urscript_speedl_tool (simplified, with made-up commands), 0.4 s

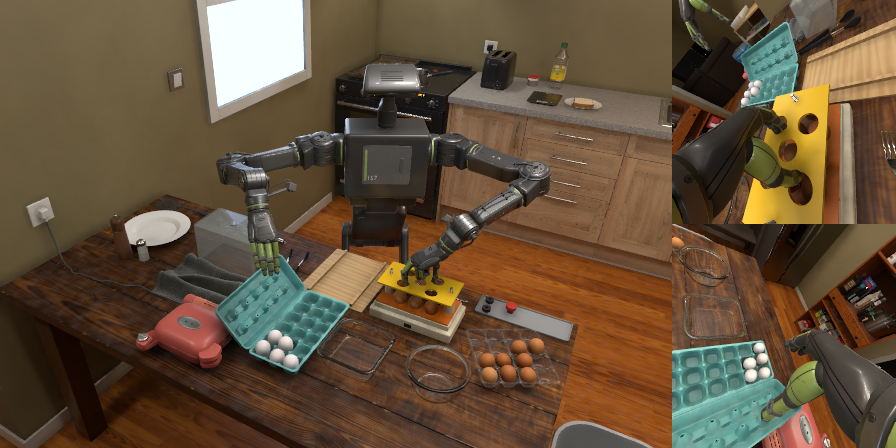R -178 854 1224, 1 100 0, 29 0 -96, 96, tips 15 -12 123, 21 106 124, 4 106 125, -13 107 122, -28 104 102. L 265 998 1314, -3 100 -4, 99 4 9, 69, tips 15 -5 124, 23 -89 126, 6 -90 125, -10 -43 56, -22 -42 50. Base. Camera 1910, 0 52 86, 100 -1 0

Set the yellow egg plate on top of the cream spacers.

right: speedl(in_tool([0.000, 0.000, 0.000, 0.00, 0.00, 0.00]), a=5)
right: rq_move(0)
right: set_thumb([0.000, 0.000, 0.000])
right: set_index([0.000, 0.000, 0.000])
right: set_middle([0.000, 0.000, 0.000])
right: set_ring([0.000, 0.000, 0.000])
right: set_little([0.000, 0.000, 0.000])
left: speedl(in_tool([0.000, 0.000, 0.000, 0.00, 0.00, 0.00]), a=5)
left: rq_move(42)
left: set_thumb([0.000, 0.056, 0.000])
left: set_index([-0.003, -0.029, 0.000])
left: set_middle([0.004, -0.037, 0.003])
left: set_ring([0.000, 0.000, 0.000])
left: set_little([0.000, 0.000, 0.000])
set_base([0.000, 0.000, 0.000])
